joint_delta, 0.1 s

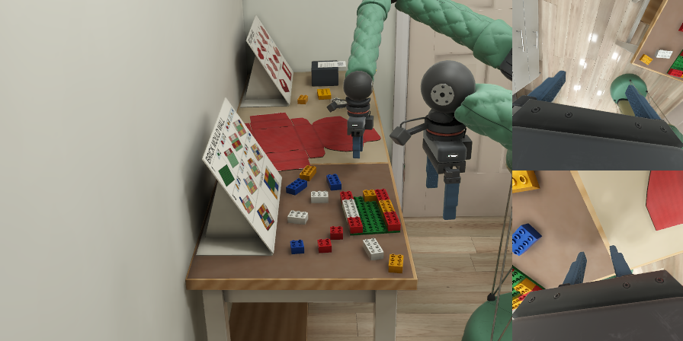R joints 121 46 -128 129 -82 66 91, 592 -180 51, 0 1 -100, -30 -95 -1, 43. L joints 119 86 -92 110 -78 114 -153, 561 612 312, 0 0 -100, 0 -100 0, 110. Torso joints 487. Camera 871 1673 894, 2 -90 -43, -100 1 -6

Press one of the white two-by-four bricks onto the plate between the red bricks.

R524576467504490521487500 L500500500500499500500500
